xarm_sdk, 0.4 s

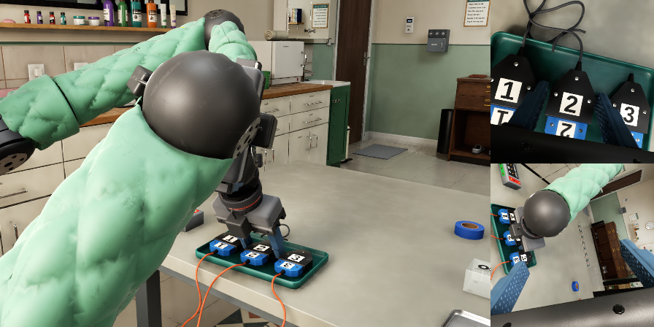R 683 177 272, -31 91 -26, 7 30 95, 110. L 612 381 24, 5 50 -86, 100 -8 1, 57. Camera 942 -304 378, -45 85 -26, 88 47 1
right.set_servo_cartesian([683.4, 176.7, 272.5, 105.6, -9.2, -163.6])
right.set_gripper_position(850)
left.set_servo_cartesian([612.5, 381.3, 23.7, 179.4, -30.3, 85.8])
left.set_gripper_position(437)

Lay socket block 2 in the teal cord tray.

right.set_servo_cartesian([683.5, 176.8, 272.4, 105.5, -9.2, -163.6])
left.set_servo_cartesian([608.8, 386.2, 75.3, 176.3, -30.2, 85.8])
